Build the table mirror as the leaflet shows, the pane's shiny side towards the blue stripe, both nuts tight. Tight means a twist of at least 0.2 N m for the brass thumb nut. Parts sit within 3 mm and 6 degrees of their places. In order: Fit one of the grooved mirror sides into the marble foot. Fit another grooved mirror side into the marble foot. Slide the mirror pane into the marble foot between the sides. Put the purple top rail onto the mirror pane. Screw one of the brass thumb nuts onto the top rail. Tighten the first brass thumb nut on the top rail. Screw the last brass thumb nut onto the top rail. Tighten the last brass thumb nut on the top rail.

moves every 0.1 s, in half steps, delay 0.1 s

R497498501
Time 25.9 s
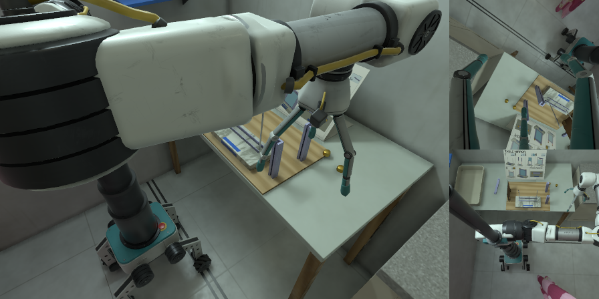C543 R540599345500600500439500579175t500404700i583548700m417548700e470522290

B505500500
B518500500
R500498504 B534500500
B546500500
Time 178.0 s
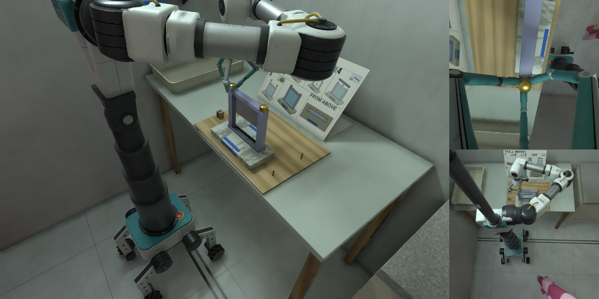C543 R505624458500600500400500504020t500485666i515509667m485508668e541552377

R495498497502650501500
R495496497500634500500t500504499i494498498m507497497
R497496498500552500500t500501499i498499499m503499499
R496496500500456500500t500499500i501500500m499500500
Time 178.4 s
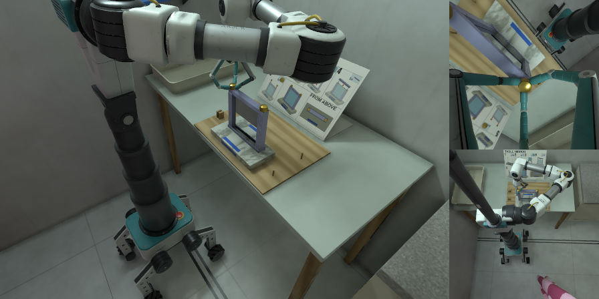C543 R505623457500600501427500568021t500485667i515510667m484508668e541552376

R496498500500386500500t500498500m499500500
R496498502500358500500t500498500i501500500m499502500e500490496
R496498502501350498500t500497500i502501500m499502500
R496498502501350498500t500497500i503502500m498502500
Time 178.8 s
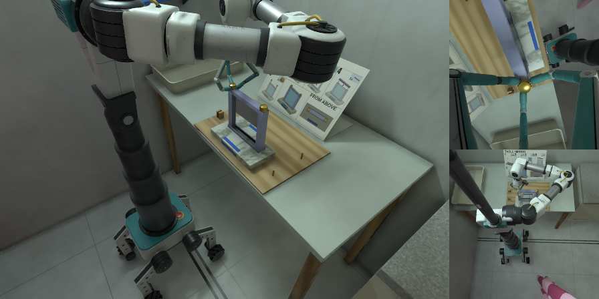C543 R505623457500600500400500504025t500483667i517510667m482509668e541551376

R496498502501350498500t500497500i502501500
R497498501499350497500t500498500m499501499
R496498502499348497500t500498500e501492494
R495498501501348498500
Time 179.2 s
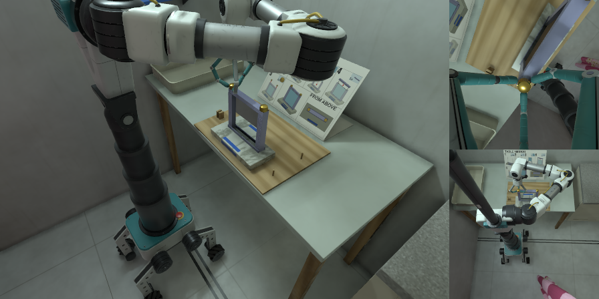C543 R505624458500600500443500418031t500479667i519511667m480511667e541551377

R495498501500350500500t500499501m501500500
R496498500500350500500
R497496501501350498500e499488495
R496496500501350498500
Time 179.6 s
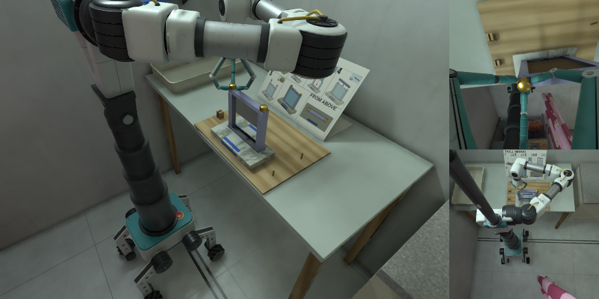C543 R505623458500600501529501404031t500478668i519511667m481511667e541550377

R496496500501350498500
R496498500500350500500
R497498501500350500500
R497498501500350500500e499492495
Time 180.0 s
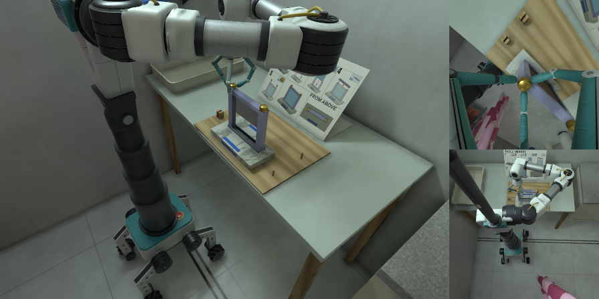C543 R504623458500600501588501453031t500478668i519511667m481511667e541549377

R496498500501350498500
R497498498501350498500
R497498498501350498500
R498498499498348499500
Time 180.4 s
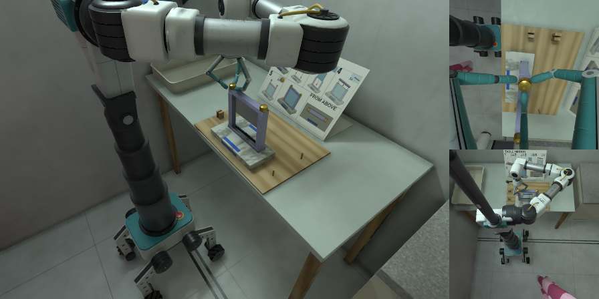C543 R504623457500600501587500549031t500478668i519511667m481511667e541547377

R498498499498348499500e501492491
R497498501498350499500t500503500i498498500m502499500
R497498501501350498500t500505500i496497500m504498500
R497498501501358498500t500505500i496497500m504498500
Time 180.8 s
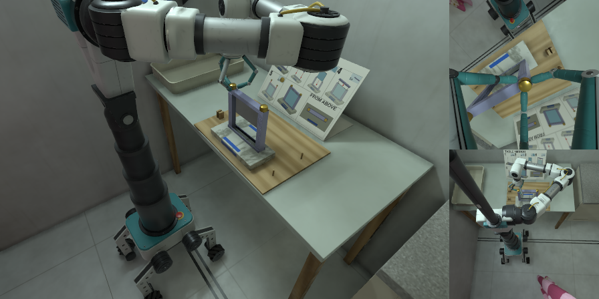C543 R505623457500600500527500596026t500481668i517510668m483510667e541546377

R498498499500400500500t500505500i499500500m504498500
R497498501500448500500t500505500i501501500m500500499
R497498501500482500500t500501499i498499499m501500499
Rt500502498i494496497m505498498
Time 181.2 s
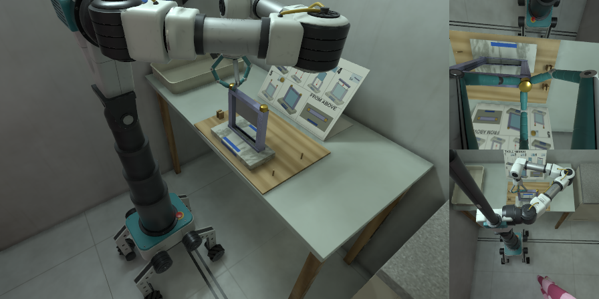C543 R505623457500600501483499598022t500485668i517510668m484509667e541547376

Rt500504496i491494495m508497496
Ri492495496
R496498500500508500500
R496498500500546500500t500508496i489494494m512495495e499494495
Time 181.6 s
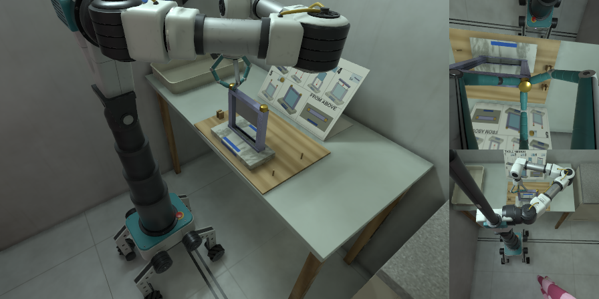C543 R505624457500600501483499599020t500485666i515509667m485508667e541547376

R496498500500590500500t500509495i487493493m513494494
R496498500500622500500
R495498501500634500500
R495496501499638502500t500510495i484493492m514492493
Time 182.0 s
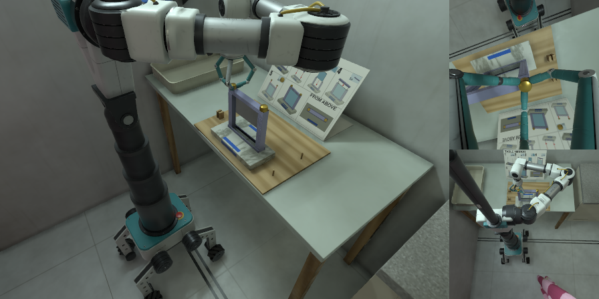C543 R505624457500600501543499590020t500486666i516508667m486509667e541547376

R496496502499638502500t500511493i483492490m515491491
R496498502499638502500t500512493i481491489m517491490e500500493
R496498502500638500500i481492489
R496496502500638500500
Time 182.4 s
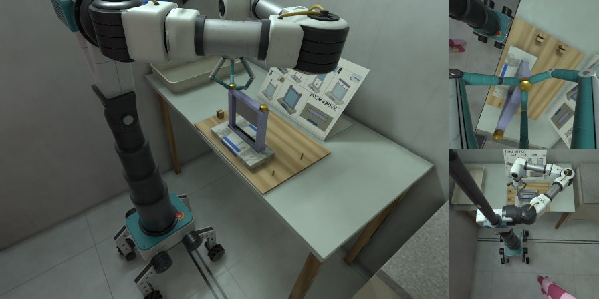C543 R504624457500600501598500520019t500486666i516508667m486509667e541547377

R498496503500638500500i480492489
R499496502499638502500
R499496502499638502500
R499498502500638500500e500504488
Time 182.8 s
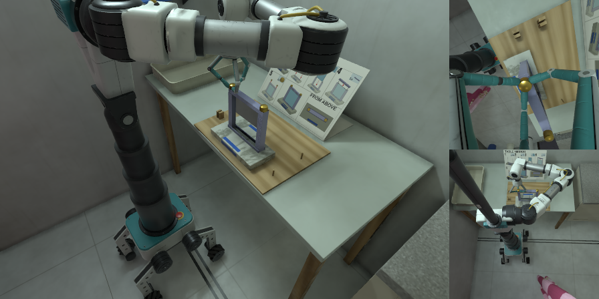C543 R504624458500600500582500442019t500486666i516508667m486508667e541549377

R500498500500638500500
R500498500500638500500
R500496500502638501500e498502487
R501496498502640501500i480493489
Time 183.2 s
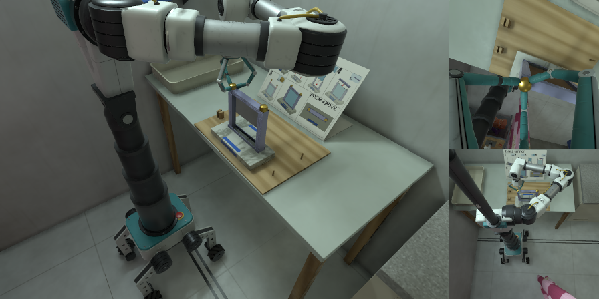C543 R504624458500600500523500403019t500486666i516508667m486508667e541550378

R501496498502640501500
R501496498500638500500
R500496496500638500500e498504492
R500496496500638500500
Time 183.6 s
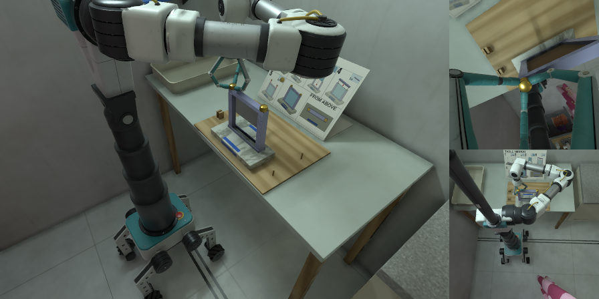C543 R505624458500600500444500417019t500486666i516508667m486509667e541551377

R499496495502638501500
R499496495502638501500i479494488m517490490
R499496495502632501500e497502489
R496496495500602500500
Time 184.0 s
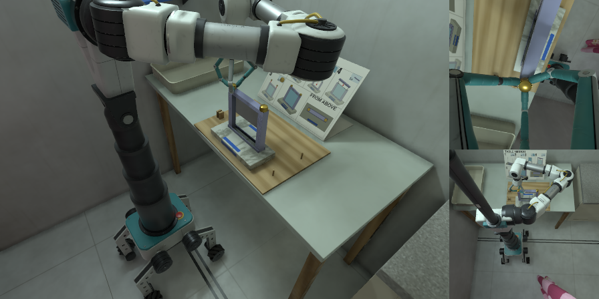C543 R505624458500600500401500483020t500486666i516507667m487511667e541552377

R496498495500566500500
R496498500500538500500t500509495i480499490m513486491
R496498500500528500500t500511494i478500488m514484489
R496496500500524500500i477502488m514483489
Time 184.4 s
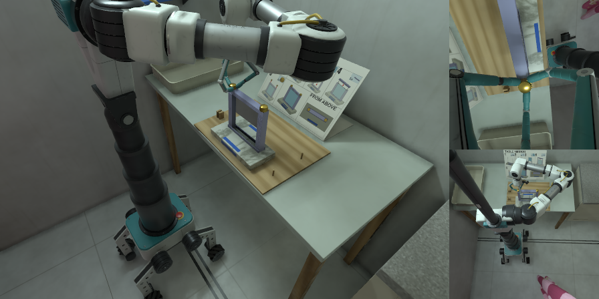C543 R505624457500600500401500515020t500487666i516503667m487513667e541552376

R496496500500524500500m514482489
R496496500500524500500i477503488m514482489
R496496500501524498500
R495496501501524498500i477504488m513480489
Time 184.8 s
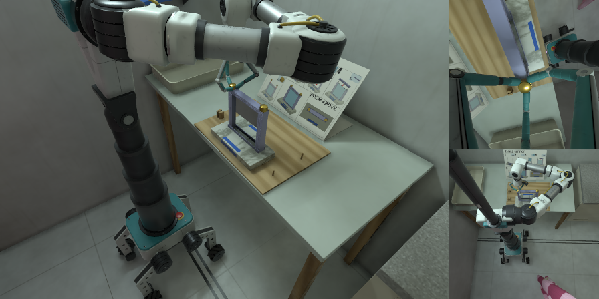C543 R505624457499600501404499528019t500487666i516503667m487514667e541552376

R496496502499526497500
R496496502498526499500
R496496502498526499500t500510495m513479489
R496496502500524500500
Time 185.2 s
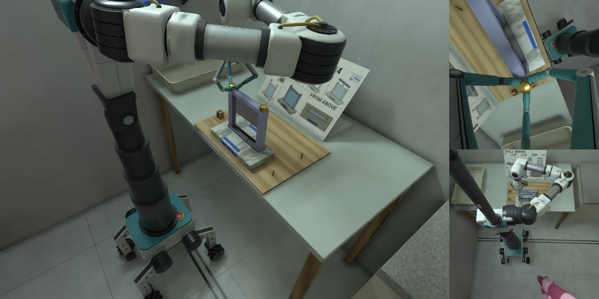C543 R505624457500600501409500541019t500487666i515503667m487514667e541553376

R496496502500526500500i477505489m512477489
R497498501500526500500
R496498502498526499500
R498498503498526499500t500511494i478505489m511476488
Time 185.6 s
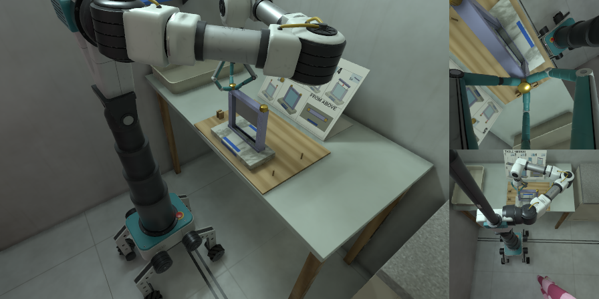C543 R505624457499600501415499553019t500486666i515503667m486514667e541553376

R498498503498526499500
R499498502500526500500
R499498502500526500500
R499498502500526500500
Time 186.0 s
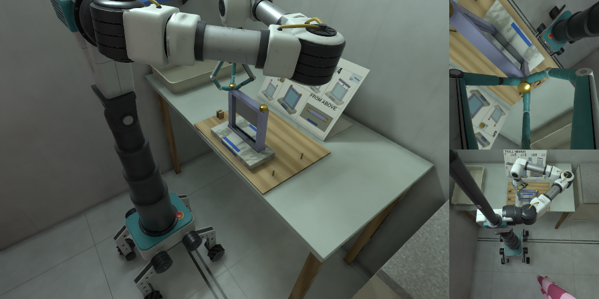C543 R505624457499600501424499566020t500486666i515502667m487514667e541553376

R499498502498526499500
R498496503498520499500e501490494
hold
hold
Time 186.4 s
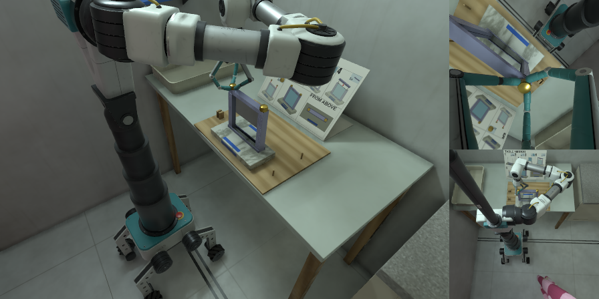C543 R505624457500600501430499572020t500486666i515501667m488515667e541552376

hold
R499496502498498499500t500509495i485501492m511484491
R499496502498492499500t500503499i494501498m503493498
Rt500499500i501500500m500500501
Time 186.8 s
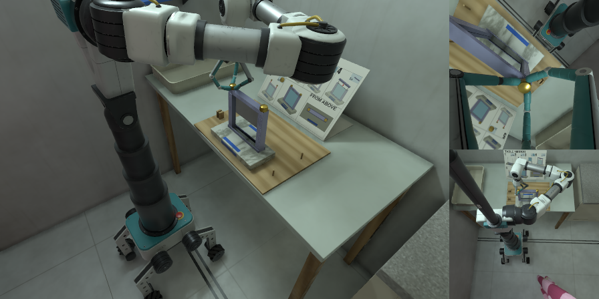C543 R505624457500600501429499570020t500486667i516501667m488515667e541552376

Rt500499500i501501500m499501500
Rt500498500i501501500m498501500
R497498501500500500500t500498500i502502500m497501500
Rt500494500i505505500m494502500
Rt500490500i508509500m490501500
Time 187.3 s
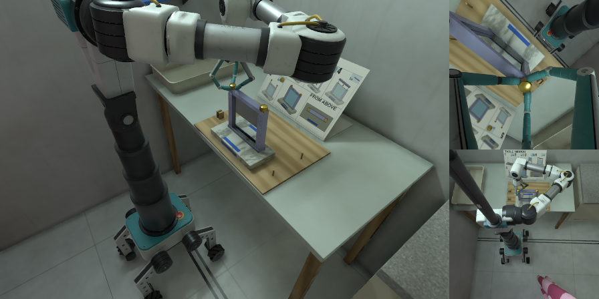C543 R505624457500600500428500569026t500483667i518503667m485516668e541552376

R497496501t500498500i500505500m498496500
R496482500t500496500i501505500m496497500
R497464501t500492504i505506504m493501506
R501438503t500487516i510508516m489505517
